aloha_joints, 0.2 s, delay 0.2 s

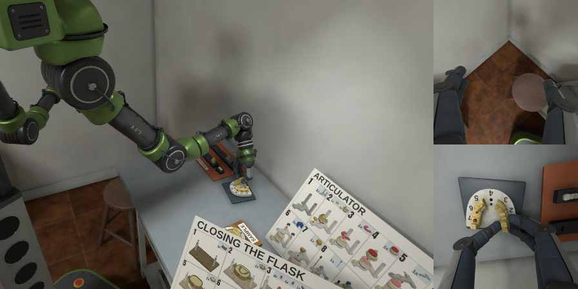R joints 18 31 65 -39 -104 -82, 589 -453 52, 0 2 -100, 54 84 2, 10, tips 0 -15 145, 12 12 146, -12 13 146. L joints 30 10 90 45 -82 58, 610 416 53, 57 20 -80, 21 -97 -9, 126, tips 0 75 145, 12 -74 147, -12 -74 147. Torso joints 699. Base. Camera -331 -768 849, 75 36 -56, 48 -87 9
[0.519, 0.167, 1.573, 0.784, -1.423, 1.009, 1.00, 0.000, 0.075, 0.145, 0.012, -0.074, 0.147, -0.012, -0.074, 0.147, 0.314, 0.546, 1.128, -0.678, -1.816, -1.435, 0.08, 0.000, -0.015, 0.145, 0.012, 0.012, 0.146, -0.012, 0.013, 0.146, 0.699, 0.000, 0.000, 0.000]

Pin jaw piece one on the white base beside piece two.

[0.519, 0.167, 1.573, 0.784, -1.422, 1.009, 1.00, 0.000, 0.075, 0.145, 0.012, -0.074, 0.147, -0.012, -0.074, 0.147, 0.313, 0.547, 1.115, -0.676, -1.808, -1.427, 0.00, 0.000, -0.007, 0.142, 0.012, 0.006, 0.143, -0.012, 0.008, 0.144, 0.699, 0.000, 0.000, 0.000]
